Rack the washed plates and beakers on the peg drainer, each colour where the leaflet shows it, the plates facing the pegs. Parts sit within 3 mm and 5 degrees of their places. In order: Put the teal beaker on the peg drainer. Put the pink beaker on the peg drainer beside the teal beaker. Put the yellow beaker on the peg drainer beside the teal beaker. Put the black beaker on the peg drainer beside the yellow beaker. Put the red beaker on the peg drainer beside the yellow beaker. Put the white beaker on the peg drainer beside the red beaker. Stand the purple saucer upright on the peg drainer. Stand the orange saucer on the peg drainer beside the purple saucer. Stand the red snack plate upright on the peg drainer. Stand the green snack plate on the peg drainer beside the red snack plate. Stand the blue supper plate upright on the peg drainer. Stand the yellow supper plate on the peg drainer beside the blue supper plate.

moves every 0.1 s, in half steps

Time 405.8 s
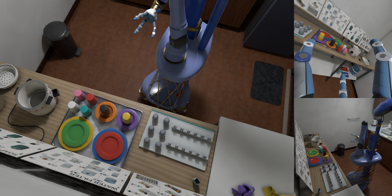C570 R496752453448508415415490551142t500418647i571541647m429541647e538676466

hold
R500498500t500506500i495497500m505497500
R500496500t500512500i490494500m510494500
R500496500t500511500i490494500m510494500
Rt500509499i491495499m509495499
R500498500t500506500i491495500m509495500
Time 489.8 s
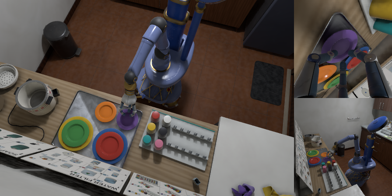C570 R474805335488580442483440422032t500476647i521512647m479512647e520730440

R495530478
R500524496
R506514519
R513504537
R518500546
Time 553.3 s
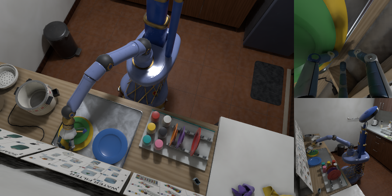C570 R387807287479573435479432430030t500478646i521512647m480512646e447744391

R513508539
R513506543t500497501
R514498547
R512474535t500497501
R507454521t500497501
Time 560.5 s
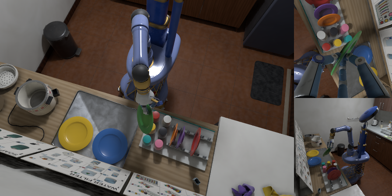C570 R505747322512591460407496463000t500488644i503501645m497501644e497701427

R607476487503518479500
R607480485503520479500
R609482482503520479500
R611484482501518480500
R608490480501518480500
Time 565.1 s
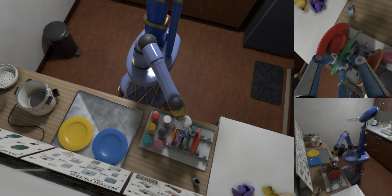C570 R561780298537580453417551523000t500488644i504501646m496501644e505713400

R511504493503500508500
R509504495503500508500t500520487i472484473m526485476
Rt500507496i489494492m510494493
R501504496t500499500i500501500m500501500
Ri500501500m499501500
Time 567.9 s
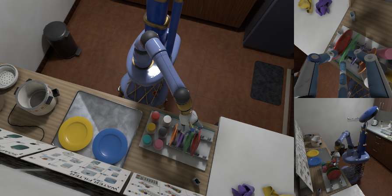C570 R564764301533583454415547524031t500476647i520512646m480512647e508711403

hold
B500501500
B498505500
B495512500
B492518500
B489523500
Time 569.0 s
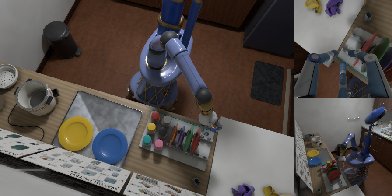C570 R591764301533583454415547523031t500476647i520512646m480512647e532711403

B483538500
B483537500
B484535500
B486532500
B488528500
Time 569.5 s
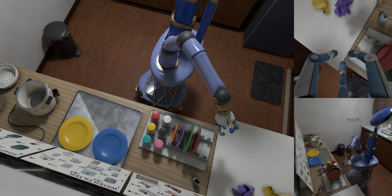C570 R611764300533583454415547524031t500476647i520512646m480512647e553711403

B490523500
B492517500
B495511500
hold
hold
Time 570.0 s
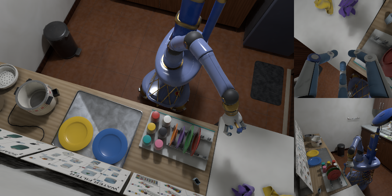C570 R618764300533583454415547524031t500476647i520512646m480512647e562711402

hold
hold
hold
hold
R484496502499496504500
R464492504497492508500
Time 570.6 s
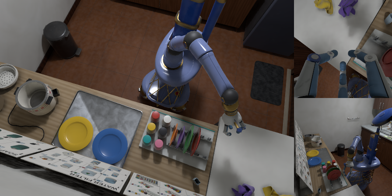C570 R617764300532583454414546522031t500476647i520512646m480512647e562711403

R437490510496486515500
R413490513495480521500
R397498515493476525500
R391504516493476527500
R391508518494476529500
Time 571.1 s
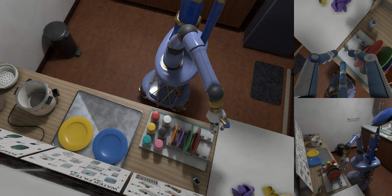C570 R593763303525585454404529504031t500476647i520512646m480512647e554707410

R391512518494474529500
R391516516494474529500
R391520516493476527500
R393520515493476527500
R393522515494474529500
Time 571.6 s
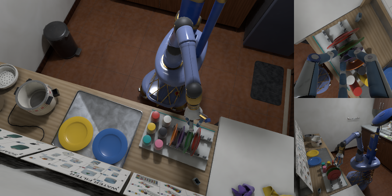C570 R566767307514587453402506482031t500476647i520512646m480512647e549704418

R393524515494474529500
R391524516491476527500
R391524518491476527500
R393526517493476527500
R393526515494474529500
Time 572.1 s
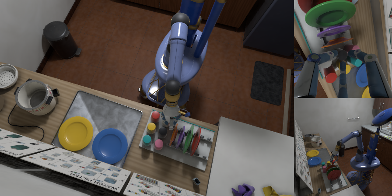C570 R534774312503585448412477458031t500476647i520512646m480512647e545703423

R393528515492474529500
R395530517491476527500
R395530517491476527500
R393530515492474529500
R393530515492474529500
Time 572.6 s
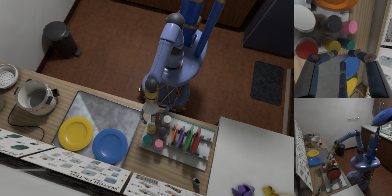C570 R505782316494580441433453442031t500476647i520512646m480512647e538703423

R393530515491476527500
R395532515491476527500e438516502
R395534515492474529500
R393534517492474529500
R395534517491474527500
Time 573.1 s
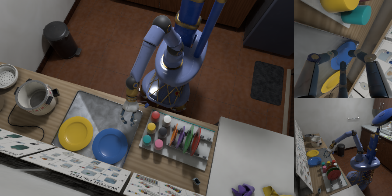C570 R476791319489574433463435434031t500476647i520512646m480512647e521708424

R397532515491476527500
R411530513493478523500
R429524511494484519500
R456516505496490513500
R480508502497494506500
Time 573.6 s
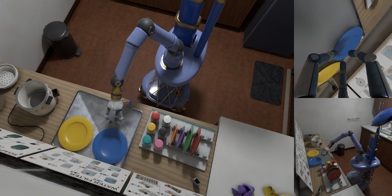C570 R455798322488568428487426433031t500476647i520512646m480512647e503718428

hold
R498500500
hold
hold
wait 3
R504500500
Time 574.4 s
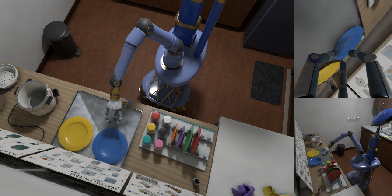C570 R454798323488567427489426434031t500476647i520512646m480512647e501718429

hold
hold
hold
R497532488492500503500
R493562477486500504500
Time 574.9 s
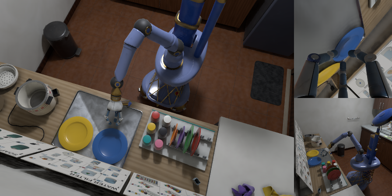C570 R454803321487565425490424436031t500476647i520512646m480512647e499720429

R491568477488500501500
R496556482
R498534484
R497512478
R492500451
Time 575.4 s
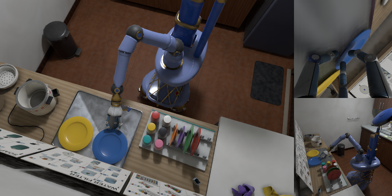C570 R452812315487562422490421439030t500478646i520512646m480512647e488731429

R487500425t500501501i498499500m502498500
R491500441508502499500t500504501i494496500m507496500
R497496474518502498500t500498501i490494501m510494500
R499492492516502498500t500499500i495497500m505497499
R498492498512502499500t500508496i492495495m508495494
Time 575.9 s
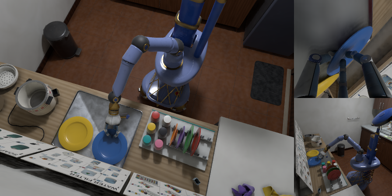C570 R451812305488569429488428432018t500478647i513508647m488507646e496730411

Rt500522489i481489484m519489484
R502498500t500530482i471483473m530483473
Rt500526483i474484475m526484475
Rt500523485i475484477m526484477
Rt500523485
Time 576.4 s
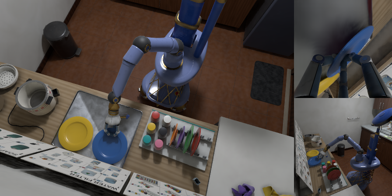C570 R451811305488570430488428431000t500490642i505505640m495505640e498729410

hold
R500500500
R500494502
R500484504
R501468510i475484476
R504452514
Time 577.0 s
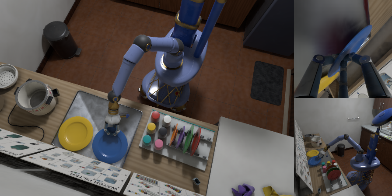C570 R451808306488570430488429431000t500491642i506504641m496504640e499727411

R504432520m525484476
R503416526
R503404528
R505396526500502498500
R504390518499508494500
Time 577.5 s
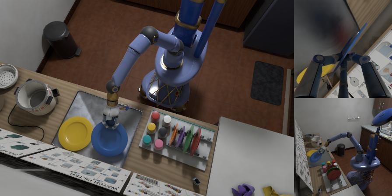C570 R452786312488571430487429431000t500491642i506505641m496505641e509717417

R505388511499514488500
R511388505496520482500
R521388503496524480500
R533392504495526478500
R545398506497526478500
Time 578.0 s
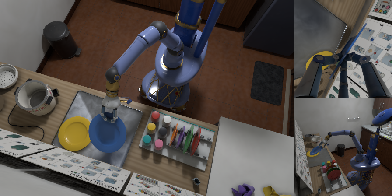C570 R457757314486571431464432437000t500491642i506505641m496505641e520710418

R560408511497526478500
R572416511495528476500
R584426512495528476500
R592438513497526478500
R598450514497526478500
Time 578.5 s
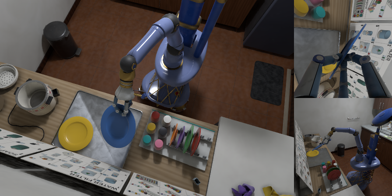C570 R477736317484572433436441452000t500491642i506505641m496505641e535704424

R601458516497528478500
R605466515497528476500
R606472513497526476500
R608478513497526478500
R608482511497528478500
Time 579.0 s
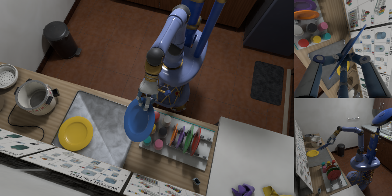C570 R505728321483574435415456472000t500491642i506505641m496505641e548700435

R610488510495528478500
R610492508495526476500
R610494508497526476500
R610498507497528478500
R611500504497528478500
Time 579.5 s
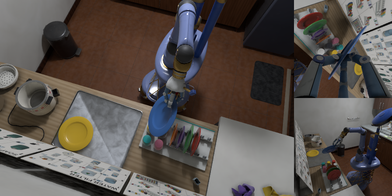C570 R535726324482576437403474497000t500491642i506505641m496505641e555700441

R611502504497528476500
R609504501497526476500
R609506499495526478500
R610508496495526478500
R610508494496524480500
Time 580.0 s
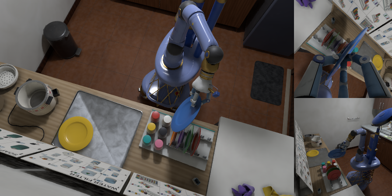C570 R565728324483577439402495522000t500491642i506505641m496505641e556700438

R610510490498520484500
R609510486499514488500
R608510480
R604512479498502498500
R592510478
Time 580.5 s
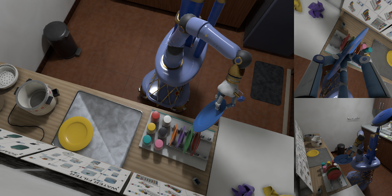C570 R594731320483578440405504532000t500491642i505505641m496504641e556703419

R572508481
R543504489
R519502494
R506498499
hold
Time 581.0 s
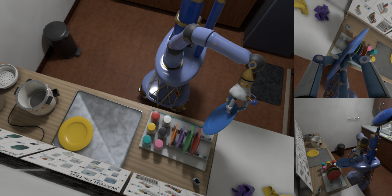C570 R605732317483578440406505532000t500491642i505505641m496504641e561707410

hold
R498498500
hold
hold
hold
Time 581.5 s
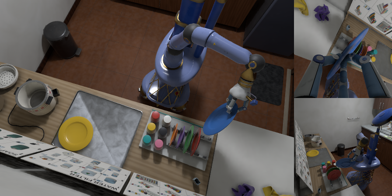C570 R605732317483578440405505532000t500491642i505505641m496504641e561707410

R500498500498496496500
R498500500495492493500
R496502500494488485500
R498502498491482477500
R498502498491478473500
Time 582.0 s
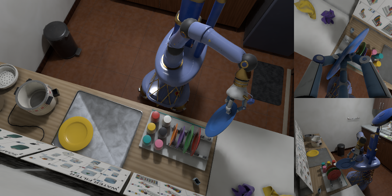C570 R605733316497576436404516523000t500491642i505505641m496504641e557704418

R496502499491476473500
R498504498488476471500
R498506496488478471500
R495510491491480473500
R489518479491482477500
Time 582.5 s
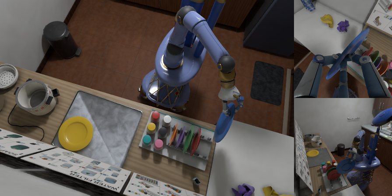C570 R605735315529567432409541502000t500491642i505505641m496504641e554701432

R484532466494488485500
R480546452497494492500
R479556444
R479558442
R476558440e466520436
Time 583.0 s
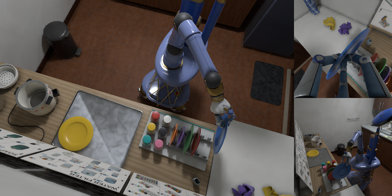C570 R601745304537563432412547496000t500491642i505505641m496504641e548703421

R476558440
R480550450
R487540461
R491522477t500523484i474483475m526483475
R495510489498500500500
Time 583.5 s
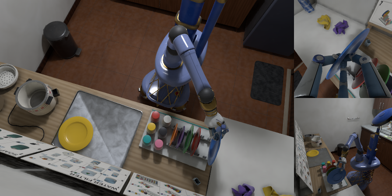C570 R596759290537563432412547496000t500491642i505505641m496504641e543708408

hold
hold
hold
hold
hold
R498504502500502500500
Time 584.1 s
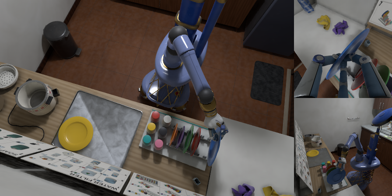C570 R596760290537563432412547495000t500491642i505505641m496504641e543708408

R499508504500504502500
R499510504500504504500
R499510504500504504500
R499522504
R500530502
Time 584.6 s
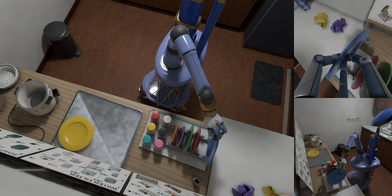C570 R595765291534564431411545498000t500491642i505505641m496504641e545708409

R500522500
hold
R498500502
hold
hold
hold
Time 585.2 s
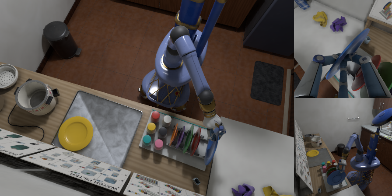C570 R595767291534564431411545498000t500491642i505505641m496504641e545708408

R494510503498500496500
R489520505497500490500
R487522506497500490500
R489520505497500494500
R494512503
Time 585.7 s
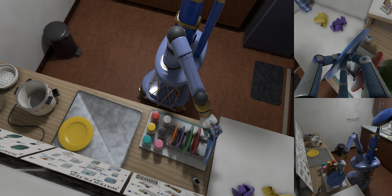C570 R593771292537560430414550497000t500491642i506505641m496504641e541708408

hold
hold
R500504500500500500500
hold
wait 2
R508504497502500504500
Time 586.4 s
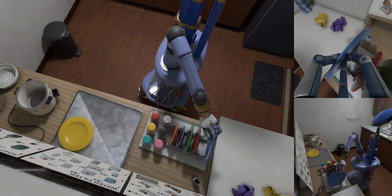C570 R593771292537560429414550497000t500491642i506505641m496504640e541708408

R513504494503500508500
R515504492503500508500
R513504492503500508500t500518489i479487483m520487483
R507504495503500506500t500507497i492495495m508495495
Rt500499500i500501500m500500501
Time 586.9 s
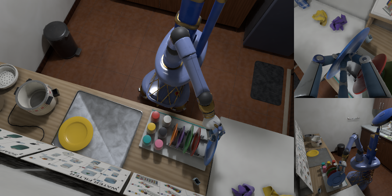C570 R596771291534564431411546498000t500490643i506505641m496504641e545709407

Ri501501500m499501500
R500504498t500499499m499501499
Rt500499499i501501499m499501499
R500500500t500498500m499501500
Rt500498500i501501500m499501500
Rt500498500i502501500m499501500
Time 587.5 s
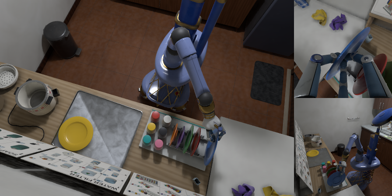C570 R596772291534564431411545498006t500487643i509507642m493506641e546709406

R494498503t500491502i509505503m489505503
R491498505t500490503i512506504m487506504
R495492507t500490503i511505504m487506504
R501486510i507503503m492504503
R506472517t500497501i504502501m495502502
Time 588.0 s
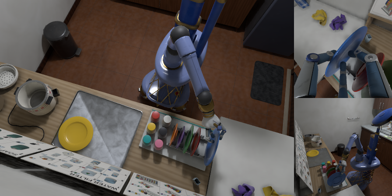C570 R595770292534564431411545498033t500475646i521512646m480512645e545708408

R509458523t500501501i500500501m500500501
R509446525t500504499i494496498m506497498
R509444521t500501500i499499500m501499500
R506456515t500506498i493496497m507496497
R503474508t500499501i502501501m498501501
